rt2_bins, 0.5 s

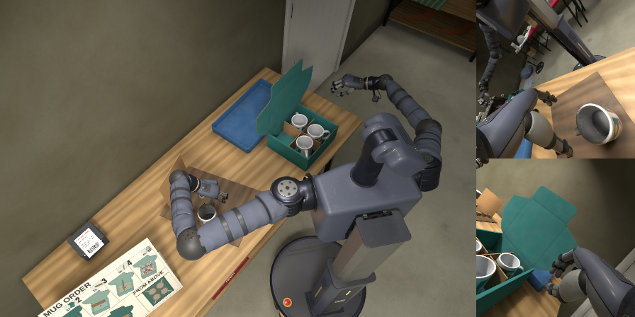R 683 -192 216, 26 51 -82, 36 74 57, 17, tips 15 31 125, 24 63 125, 6 63 125, -10 40 66, -21 39 60. L 264 478 170, 24 -3 -97, 31 95 5, 90, tips 15 5 125, 24 -100 126, 6 -99 126, -10 -40 66, -22 -39 59. Base. Camera -395 408 1451, 54 -5 -84, -17 -98 -6

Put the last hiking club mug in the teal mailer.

0 128 128 128 128 128 128 211 128 128 128 128 128 128 128 128 128 128 128 128 128 128 128 101 152 107 123 140 123 16 128 128 128 128 128 128 128 128 128 128 128 128 128 128 128 128 128 128
